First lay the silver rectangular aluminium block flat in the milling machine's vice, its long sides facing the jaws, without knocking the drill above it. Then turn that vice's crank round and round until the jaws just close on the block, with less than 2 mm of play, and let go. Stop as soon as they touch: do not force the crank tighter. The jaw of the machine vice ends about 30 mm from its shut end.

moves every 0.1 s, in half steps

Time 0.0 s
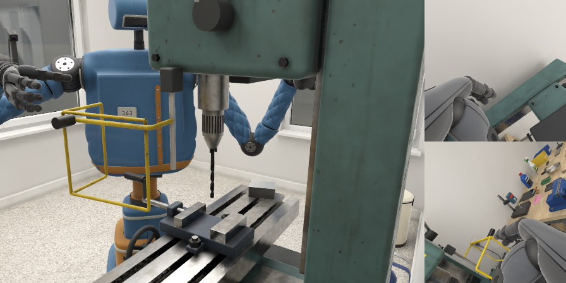C515 R410524441599512488486514402096t517487622i529606624m506607625r482607621e316560512 L561524518441499419419499559096t517513622i529394624m506393625r482393621e534595581

R499498502 L499498502
hold
L497498501499502497500
L495500497500504493500
L491500492503504488500
L487502487503506483500
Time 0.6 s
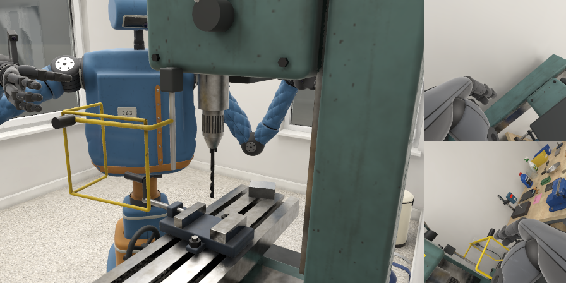C515 R410524441599512488486514402096t517487622i529606624m506607625r482607621e316560512 L559525516439504421421504561096t517513622i529394624m506393625r482393621e535594581

R498496503 L483506485503510479500e505494491
L481508482504512474500e506494490
L478508478502514469500e510492492
L477512477502516466500e511492493
L475514476502518462500e511490493
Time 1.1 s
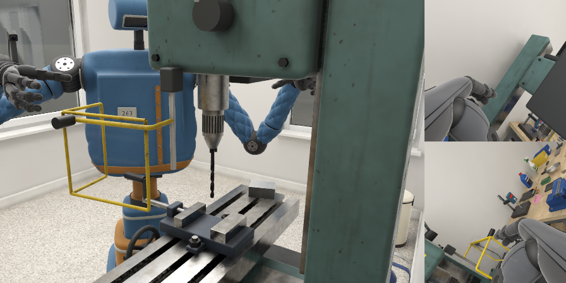C515 R409524441599512488486514402096t517487622i529606624m506607625r482607621e316560512 L553529510433525430434523571096t517513622i529394623m506393625r482393621e537593580

L473516472501520459500e512488491
L470518473501522456500e512488491
L470524473500524453500e512488491
L470526473497524450500e514486492
L470528473496526449500e515486490
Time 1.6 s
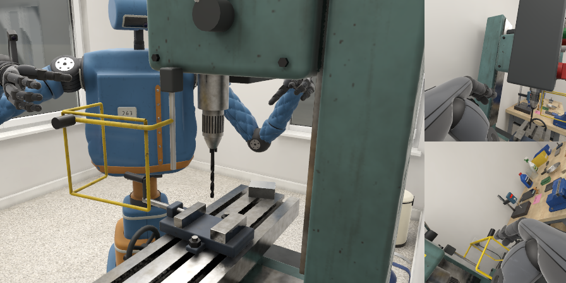C515 R409524441599512488486514402096t517487622i529606624m506607625r482607621e316559512 L546537502437554444467546582096t517513622i529394623m506393625r482393621e540589578

L470530473494530448500e515484490
L471534474493532445500e515482490
L473536475491534445500
L475536476488534446500
L477538477487536448500
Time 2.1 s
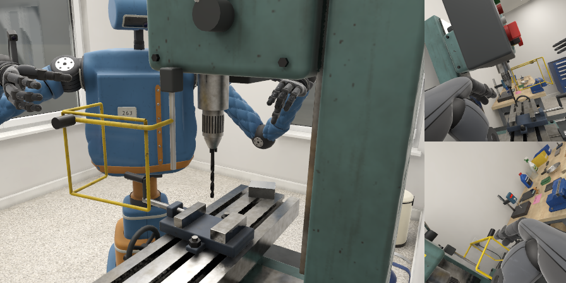C515 R409524441599512488486514402096t517487622i529606624m506607625r482607621e316559512 L539548495455578456521557580096t517513622i529394623m506393625r482393621e544585575

L479538480487538448500e517482494
L481538482486538450500e519480495
L482540483484540453500e515482495
L487540483483540455500e511484493
L488540486481540458500e511484493
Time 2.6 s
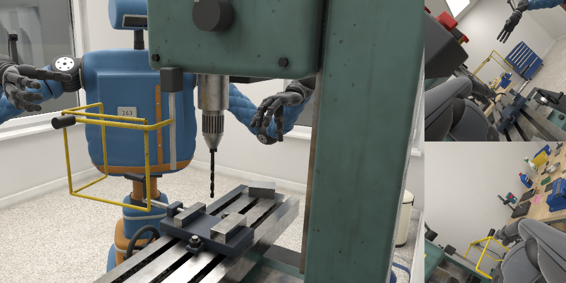C515 R409524441599512488486514402096t517487622i529606624m506607625r482607621e316559512 L535560489477587456571546554096t517513622i529394623m506393625r482393621e548580574

L489538487481540461500e512486496
L491536488482538464500e511484493
L492536490483536466500e510486494
L492534493482536471500e509486496
L494532494483536474500e509486496
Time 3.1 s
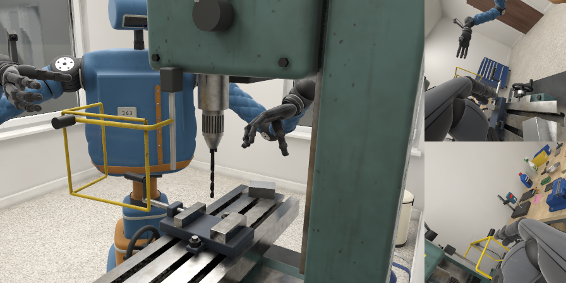C515 R409524441599512488486514402096t517487622i529606624m506607625r482607621e316559512 L533570486487585449594527521096t517513622i529394623m506393625r482393621e551577573

L497530493484534476500e509488493
L496528495485530479500e508490495
L497524498485526482500e507490497
L498522499489524484500e507490497
L498520499489522487500e506490494
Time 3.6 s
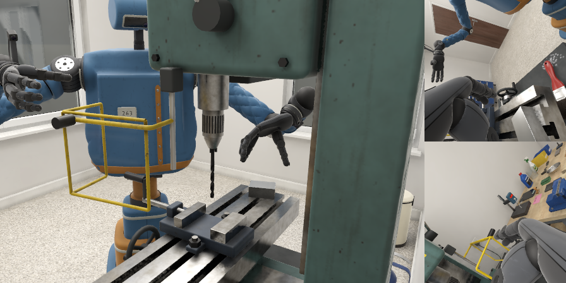C515 R409524441599512488486514402096t517487622i529606624m506607625r482607621e316559512 L533579484487579441599508488096t517513622i529394623m506393625r482393621e554574573

L500516500490518489500e503492495
L499512502493516491500e502494497
L498508503495512492500e503496495
L499504502496508495500e502498497
L499502502
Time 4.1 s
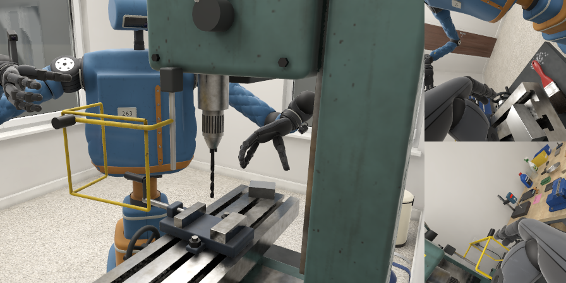C515 R409524441599512488486514402096t517487622i529606624m506607625r482607621e316560512 L533582483485577438597500477096t517513622i529394623m506393625r482393621e555572572

L499500502500502500500
hold
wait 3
L498496503
L498494503
L500494504
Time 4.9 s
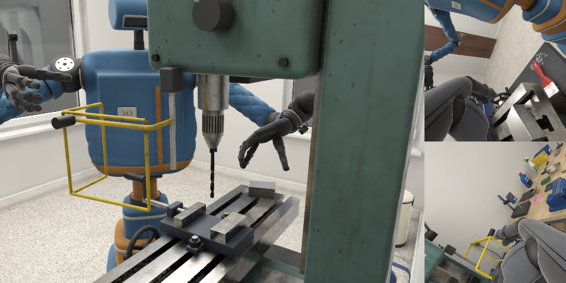C515 R409524441599512488486514402096t517487622i529606624m506607625r482607621e316559512 L532582483484577438597500476096t517513622i529394623m506393625r482393621e555572572

hold
hold
L498514496498498499500t500499501i500501501m500502500r500502500
L494530490t500496501i500504501m500505500r500505500
L493534489500498500500
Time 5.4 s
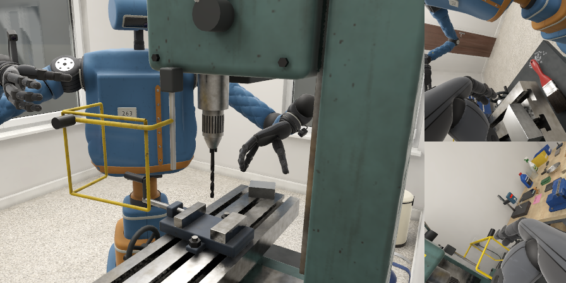C515 R409524441599512488486514402096t517487622i529606624m506607625r482607621e316559512 L532585482485577437597500477096t517511622i529396624m506395625r482395621e554574572

L494532490t500494501i499506501m500505500r500505500
L496528491i500502501m500501500r500504500
L497524493t500491502i500504501m500501500
L497520493t500499500i500502500m500502500r500502500
L499518495t500495501i500502500m500502500r500504500
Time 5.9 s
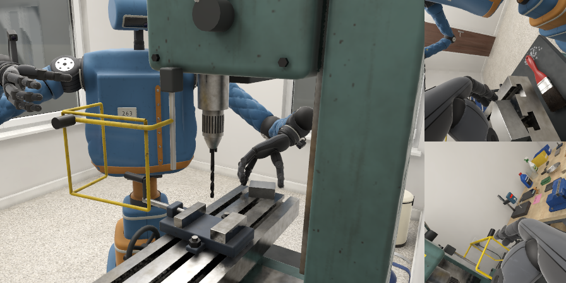C515 R409524441599512488486514402096t517487622i529606624m506607625r482607621e316559512 L531593479486577438597500477085t517502624i528402626m506399625r483401621e551576571

L498512496t500487501i500505501m500504500
L497508498t500497499i500502499m500504500r500504500
Lt500495499i499507499m500509500r501508500
Lt500507499i499507499m500512500r501512500
Li499510500m500512500r501511500
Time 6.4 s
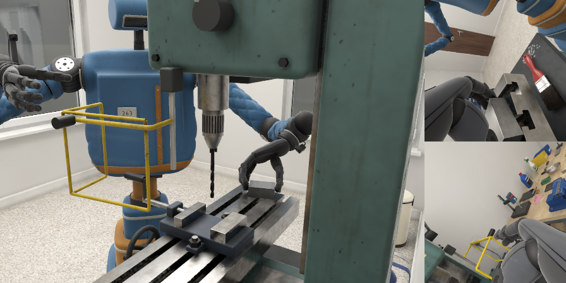C515 R409524441599512488486514402096t517487622i529606624m506607625r482607621e316559512 L531596478486577438597500477071t517497624i528410625m506409625r484411621e550577571

Lt500492500i500503500m500501500r500502500
Lt501476499i500507500m500501500
Lt502464496i499512499m500503499
L499494502t502468496i499516499m500507499
L495484501498498499500t502469495i498522498m500512498r500502500
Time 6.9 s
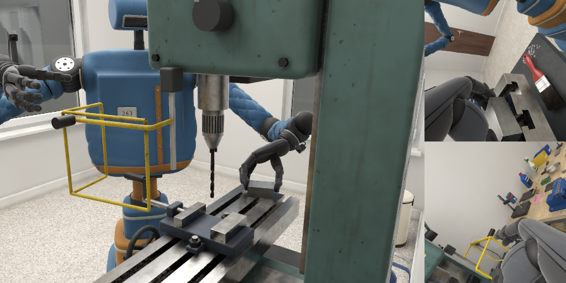C515 R409524441599512488486514402096t517487622i529606624m506607625r482607621e316559512 L531596478486577438597500477064t517491624i527411625m506410624r484413621e550577571

L488470497498492499500m500514498r500504500
L479452492500482500500
L469440486500472500500m500512499
L455444473500464500500
L444456462500458500500
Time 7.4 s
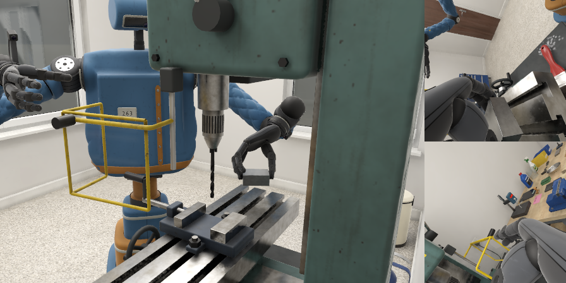C515 R409523442599512488486514402096t517487622i529606624m506607625r482607621e316559512 L524585474499577436600499498064t516492624i527412624m506411624r484417621e550576569

L435472452500456500500
L432486450497454501500
L433494448497454501500
L433496448500456500500
L432496446500456500500e428518434
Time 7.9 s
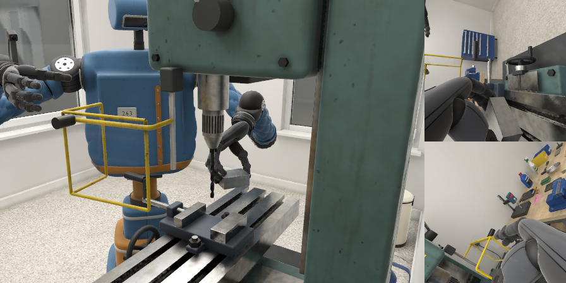C515 R409524441599512488486514402096t517487622i529606624m506607625r482607621e316559512 L508581460526577442592499540064t516492624i527412624m506411624r484417621e540580557

L433496444499454502500
L439498443500454500500
L444498438498456499500
L450500435498458499500
L456500437500462500500e441466435
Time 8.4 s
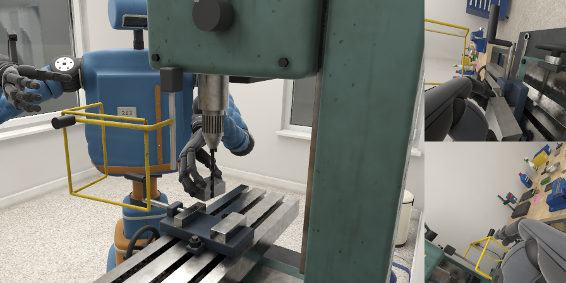C515 R409524441599512488486514402096t517487622i529606624m506607625r482607621e316559512 L492582443548577457567500574064t516492624i527412624m506411624r484417621e518581538

L464500443500472500500e465454442
L475498452500480500500e474456454
L481500465500490500500e476468470
L488500477
L494498490500500500500
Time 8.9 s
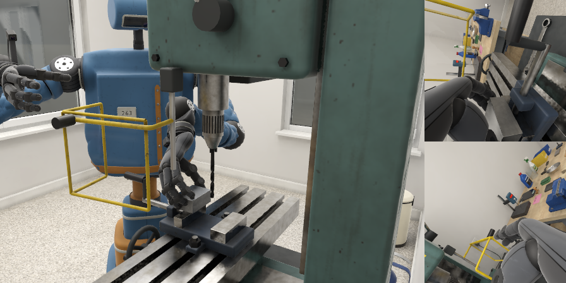C515 R409524441599512488486514402096t517487622i529606624m506607625r482607621e316559513 L485582431554577465554500584064t516492624i527412624m506411624r484417621e510572528

R502498504
hold
Lt504469495
hold
hold
L502496504
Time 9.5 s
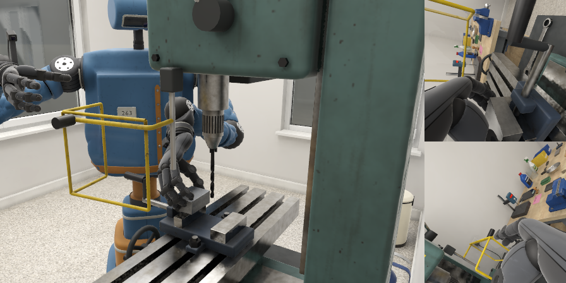C515 R409524441599512488486514402096t517487622i529606624m506607625r482607621e316559513 L485582430554577465554499584064t517492624i527412624m506411624r484417621e510571528

L504496505
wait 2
L501496503
hold
L504496498
L512496488
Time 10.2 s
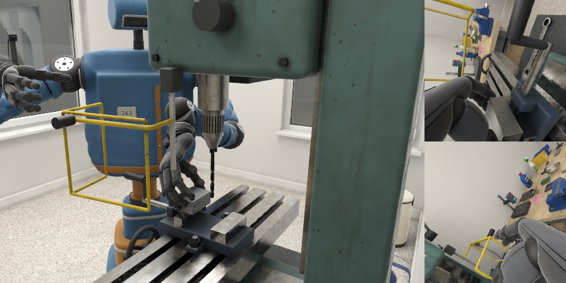C515 R409524441599512488486514402096t517487622i529606624m506607625r482607621e316559513 L485582430554577466554499584064t518492624i527412624m506411624r484417621e510571528

L517496482
L521494480500502500500
L525496482
L528496484
L526500488
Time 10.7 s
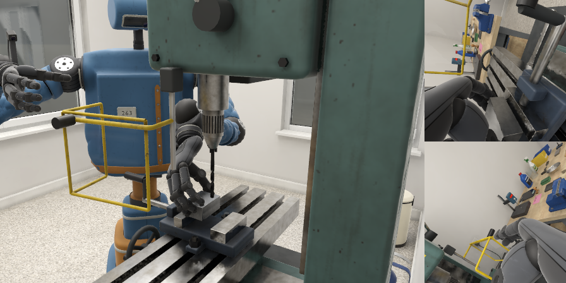C515 R409524441599512488486514402096t517487622i529606624m506607625r482607621e316559513 L491583424554577466555499584064t518492624i527412624m506411624r484417621e511568526

L522506490
L515514495
L507518500
L501518503t502469496
L500516504
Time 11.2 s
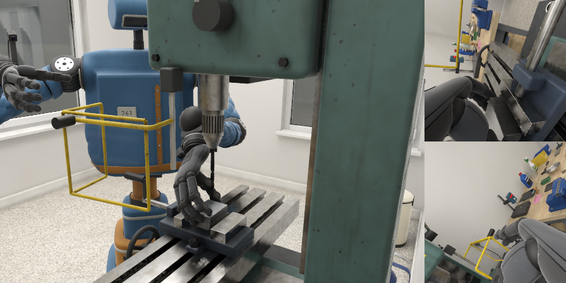C515 R409524441599512488486514402096t517487622i529606624m506607625r482607621e316559513 L494587422554577465555499584064t517492624i527412624m506412624r484417621e511569526

L500510504
L502508504
L502504504
Lt502468495
hold
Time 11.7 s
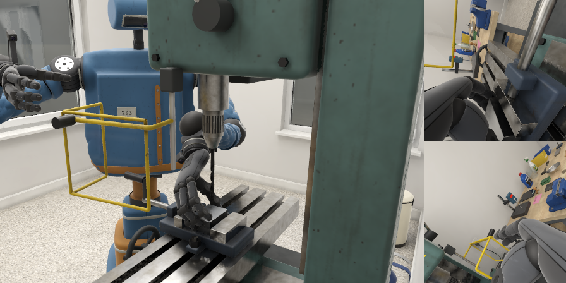C515 R409524441599512488486514402096t517487622i529606624m506607625r482607621e316559513 L494590422554577465555499584064t517493624i527412624m506412624r484417621e511570527

hold
L501500503t501483499i499511500m500506500
Lt501500500i500500501m500501500
Lt500501500i500499500m500499500r500499500
Lt500501500i500498500m500498500r500498500
Lt500501500i500498500m500497500r500497500
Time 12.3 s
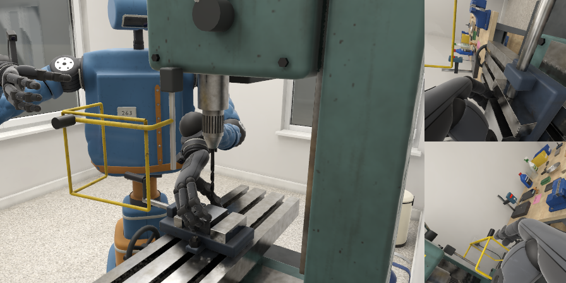C515 R409524441599512488486514402096t517487622i529606624m506607625r482607621e316559512 L494590422554577465555499584069t516496624i527410625m506410625r484416621e511570527

Lt501502500i500497500m500497500r500496500
Lt501509500i501493500m500492500r499488500
Lt500507500m500495500
Li500496500
hold
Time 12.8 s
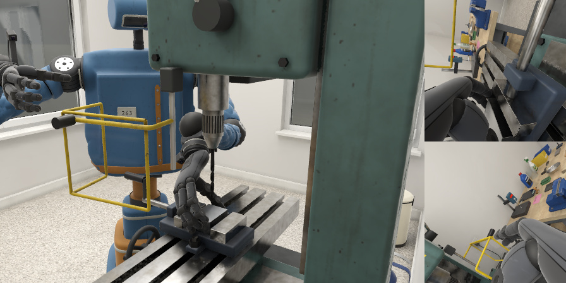C515 R409524441599512488486514402096t517487622i529606624m506607625r482607621e316559512 L494590422554577465555499584083t517503624i528403625m506404625r483404621e511570527

L497488505t500503500i500498500m500497500r500496500
L489476510i500498500
L478460517t500505499i500495500m500494500r499494500
L470448524
L462442529t500504499i500497500m500496500r500496500
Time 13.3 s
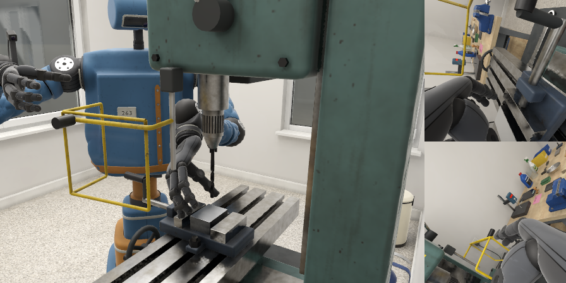C515 R409524441599512488486514402096t517487622i529606624m506607625r482607621e316559513 L490583425554577465555499583093t517508623i529398625m506398625r482398621e511569526

L456442534
L456448534
L464458530
L476472521
hold
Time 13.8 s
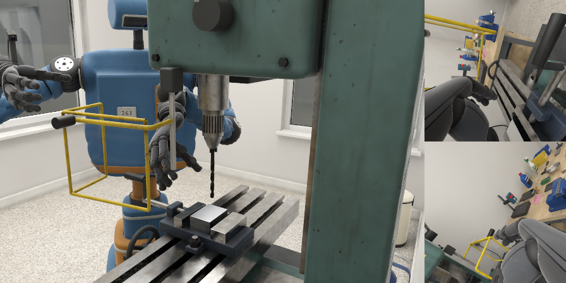C515 R409524441599512488486514402096t517487622i529606624m506607625r482607621e316559512 L479570433554577465555499583096t516510623i529398625m506397625r482396621e507567524

hold
L503498502
hold
Lm500501500
Li500498499m500514499r501508501
Lt500501500i500497499m500543486r503536495
